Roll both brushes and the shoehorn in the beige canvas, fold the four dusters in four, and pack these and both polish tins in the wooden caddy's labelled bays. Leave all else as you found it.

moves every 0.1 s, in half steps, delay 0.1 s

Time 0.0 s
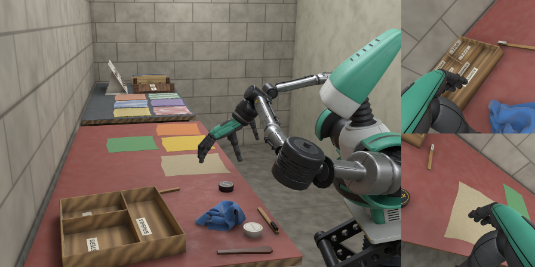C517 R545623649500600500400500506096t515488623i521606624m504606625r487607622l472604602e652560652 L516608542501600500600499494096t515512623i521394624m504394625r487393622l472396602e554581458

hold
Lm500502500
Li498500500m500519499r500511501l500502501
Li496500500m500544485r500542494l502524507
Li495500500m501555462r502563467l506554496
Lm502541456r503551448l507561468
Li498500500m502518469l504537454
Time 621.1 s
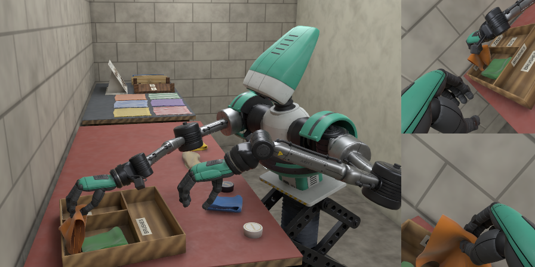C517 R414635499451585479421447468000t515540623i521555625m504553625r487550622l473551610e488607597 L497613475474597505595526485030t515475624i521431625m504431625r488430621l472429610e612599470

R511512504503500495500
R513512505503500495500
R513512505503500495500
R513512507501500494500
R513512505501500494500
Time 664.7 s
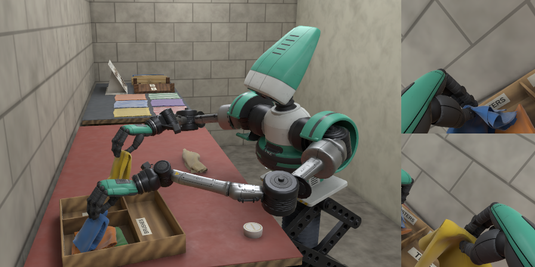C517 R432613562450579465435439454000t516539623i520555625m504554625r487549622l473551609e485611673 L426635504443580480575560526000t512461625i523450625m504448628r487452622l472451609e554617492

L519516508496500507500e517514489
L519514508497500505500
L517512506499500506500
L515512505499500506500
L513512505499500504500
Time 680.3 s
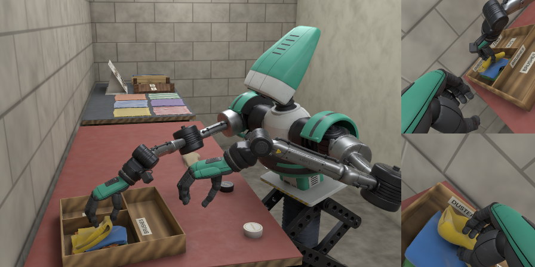C517 R429645506487599494409486462027t515526625i521568625m504568625r487569622l472571609e489610598 L496613477474597504595526485030t515475625i521431626m504431626r487430622l472428609e611600470

R509492504
R511490506
R513488507
R515486507
R513486507
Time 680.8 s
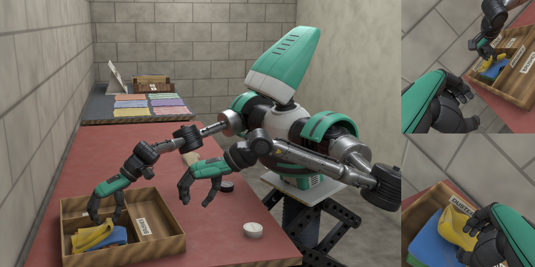C517 R432642507487599494408486462030t515525625i521569625m504569625r487570622l472571609e487610600 L496613477474597504595526485030t515475625i521431626m504431626r487430622l472428609e611600470

R511486504
R509484504
R507480504
R507478504
R507476504e495484503
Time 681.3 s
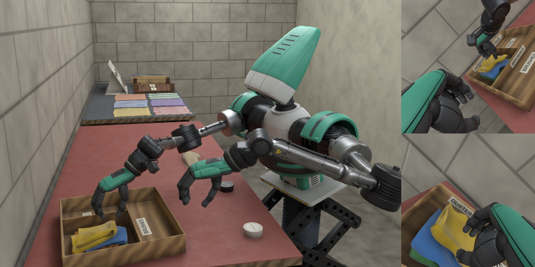C517 R435638508487599494408486462030t515525625i521569625m504569625r487570622l472571609e486610602 L496613477474597504595526485030t515475625i521431626m504431626r487430622l472428609e611600470

R506476501e496482501
R504476503
R504484503
R502488500
R502494500
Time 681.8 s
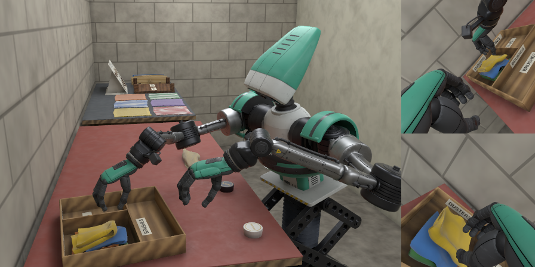C517 R436633509487599494408486462030t515525625i521569625m504569625r487570622l472571609e486607602 L496613477474597504595526485030t515475625i521431626m504431626r487430622l472428609e611600470

hold
hold
hold
R501500494
R502502488502500498500
R506506479503500496500
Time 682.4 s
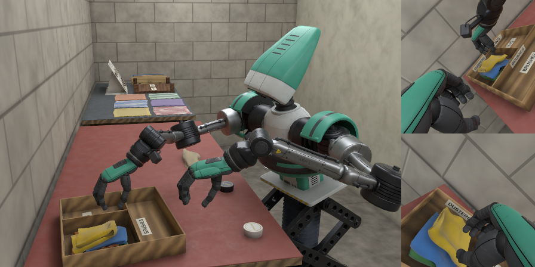C517 R436632508488599495408487462030t515525625i521569625m504569625r487570622l472571609e487606601 L496613477474597504595526485030t515475625i521431626m504431626r487430622l472428609e611600470

R508510473503500495500
R508512471503500495500
R508512471501500494500e521476466
R507512477501500494500e519474469
R503512484503500495500e520482473
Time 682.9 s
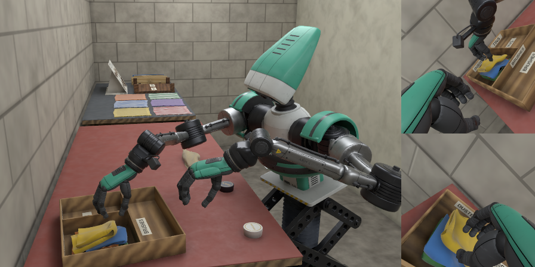C517 R438636501493600497408493462030t515525625i521569625m504569625r487570622l472571609e493601591 L496613477474597504595526485030t515475625i521431626m504431626r487430622l472428609e611601470

R502516490e513492484 Le502494500
R501518496e503500496
R500522500e497502504
R500528500e497504504
R500530498e499502504
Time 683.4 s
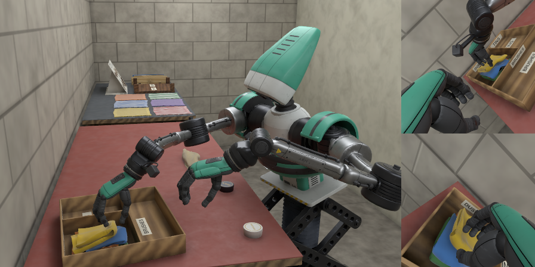C517 R439641499495600499408495462030t515525625i521569625m504569625r487570622l472571609e494600589 L497612477474597504595526485030t515475625i521431626m504431626r487430622l472428609e612600470

R500530500e500502502
R500528500e500502502
R502528500e500502502
R500526500
R500520500
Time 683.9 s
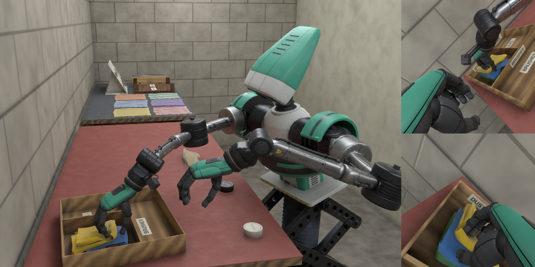C517 R439649499495600498408495462030t515525625i521569625m504569625r487570622l472571609e494601590 L497613477474597504595526485030t515475625i521431626m504431626r487430622l472428609e612600470

R502516500
R500510500
R500506500
Ri500501500
hold
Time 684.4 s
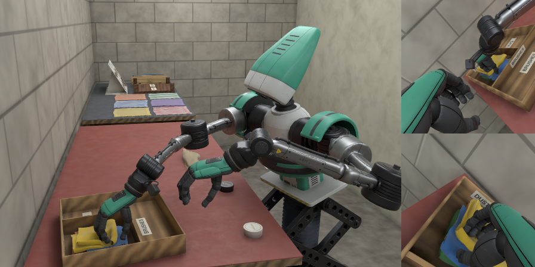C517 R439653499495600498408495462029t515525625i521569625m504569625r487570622l472571609e494603589 L497613477474597504595526485030t515475625i521431626m504431626r487430622l472428609e612600470

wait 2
R500500502
R500502502
R500504500i501500501
R500504500
R500504500
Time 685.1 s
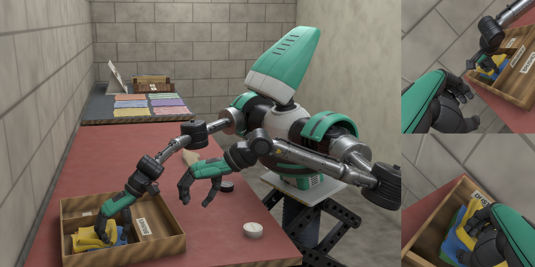C517 R439653499495600498408495462030t515525625i521570626m504569625r487570622l472571609e494603589 L497613477474597504595526485030t515475625i521431626m504431626r487430622l472428609e612600470

hold
hold
R500502500
R500504500i499500499
hold
hold
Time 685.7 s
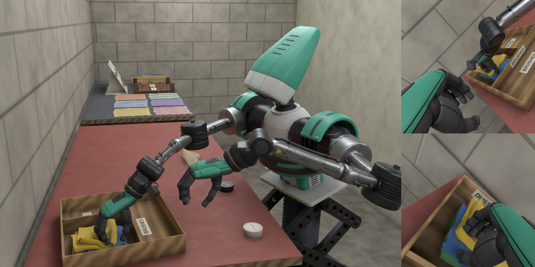C517 R439654499495600498408495462029t515525625i521569625m504569625r487570622l472571609e495603589 L497613477474597504595526485030t515475625i521431626m504431626r487430622l472428609e612600470

hold
R502502500
hold
R500502500
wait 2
R500496500m500501500
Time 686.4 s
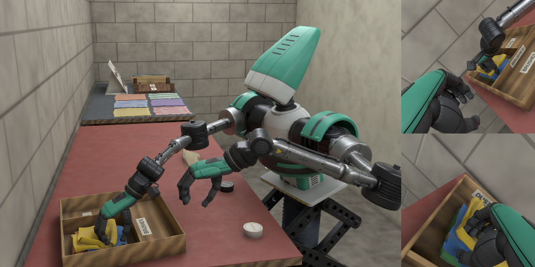C517 R439654499495600498408495462030t515525625i521569625m504569625r487570622l472571609e495603589 L497613477474597504595526485030t515475625i521431626m504431626r487430622l472428609e612600470

R500492500i500500501
R500484500
R500476502
R500470502
R502466500
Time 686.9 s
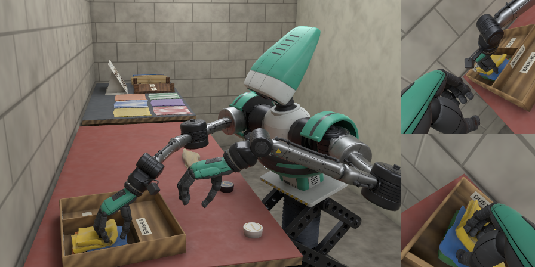C517 R439650499495600498408495462030t515525625i521569626m504570625r487570622l472571609e494601590 L496613477474597504595526485030t515475625i521431626m504431626r487430622l472428609e612600470

R502464500i500500499m500499500
R500462500
R500464502
R501468504
R499468516498500502500
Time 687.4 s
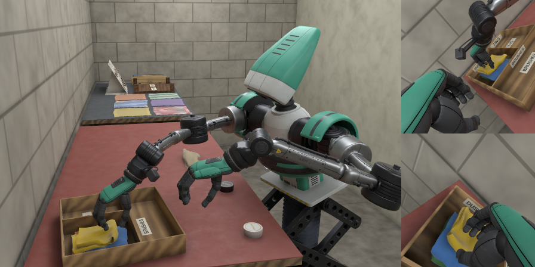C517 R439641499495600498408495462030t515525625i521569625m504569625r487570622l472571609e493597590 L497613477474597504595526485030t515475625i521431626m504431626r487430622l472428609e612600470

R498468532497498505500
R499468555497498505500
R499468573497498505500e445490591
R500470580497498505500e452488596
R501472578497496505500
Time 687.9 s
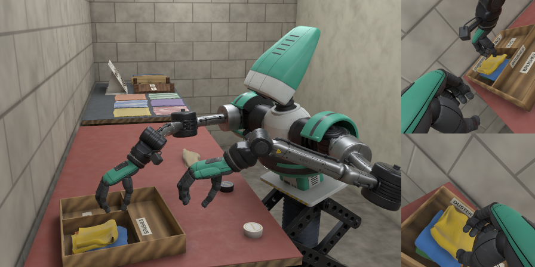C517 R438632512490599495409489461030t515525625i521569625m504569625r487570622l472571609e481595611 L496613477474597504595526485030t515475625i521431626m504431626r487430622l472428609e612600470

R500480561
R499486543
R500494520500500500500
R501498506
hold
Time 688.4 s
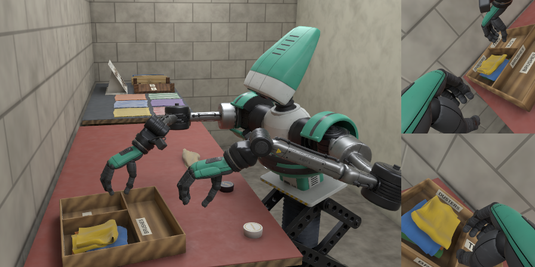C517 R438628524487599493410486460030t515525625i521569625m504569625r487570622l472571609e477595622 L497612477474597504595526485030t515475625i521431626m504431626r487430622l472428609e612600470

hold
R502500502t500497500i500502500m500503500r500502500l500503500 L502500502t500502500i500498500m500498500r500498500l500498500
R503500507t500492500i500508500m500509500r500508500l500509500 L501502504500498500500t500507500i500493500m500493500r500493500l500493500
R505500513502498500500t500486500i500513500m500514500r500513500l501511500 L501504506500496498500t500513500i500487500m500487500r500487500l500488500
R507502518t500483500i500517500m500516500r500515500l501513500 L502508509500494498500t500517500i500484500m500484500r500486500l500484500
R510504522500498498500t500482500i500517500m500517500r500517500l501513498 L504510511500492498500t500518500i500483500m500483500r500483500l501487499
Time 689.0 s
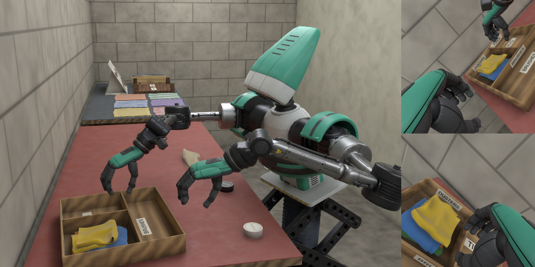C517 R439628526487599494410486459050t515515625i521579625m504580625r487580622l472581609e476595624 L497613478475597503596525487048t515484625i521421626m504421626r487421622l472418609e612600470

R513504527t500485500i500515500m500515500r500515500l500512497 L505512513500490498500t500516500i500484500m500484500r500484500l501489497
R514502533500496500500 L505512517500488498500l500492497
R515502538m500504500 L504514519501488496500
R516504540500496498500l500502499 L504516519501486496500
R518506542500496498500e497498542 L506518522501486496500
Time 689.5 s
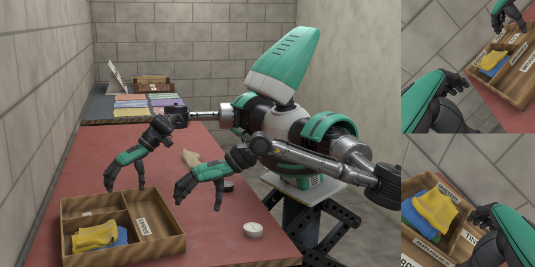C517 R443629534488599494411486457086t515497625i521597625m504597625r487597622l473595607e475597635 L498617482477597501597523497086t515503625i521402626m504403626r487403622l472403606e613600470

R519506545502496498500 L506520522501486496500
R519504545502496498500 L505520524501484496500
R519506547500496498500l500500501 L505520524501484496500
R521506549500494498500 L505520524501484496500
R521506549 L507522526501484494500
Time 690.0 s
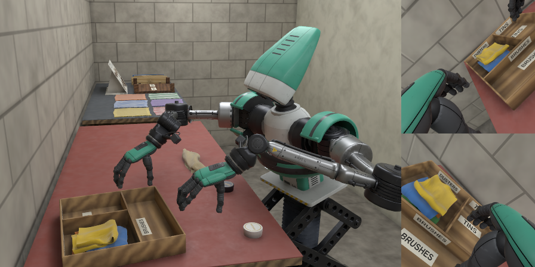C517 R448631547489599494413488453086t515497625i521597625m504597625r487597622l472597606e476598648 L500623488481598499597519512086t515503625i521402626m504403626r487402622l472403606e613601470

R521506547502496500500l500502499 L507522526501484496500
R521506547502494498500 L505520524501484496500
R519506547 L506520522501484496500
R517506544500496498500e515496548 L506520522501484496500
R518506542500496498500l500499500 L504518521501484496500
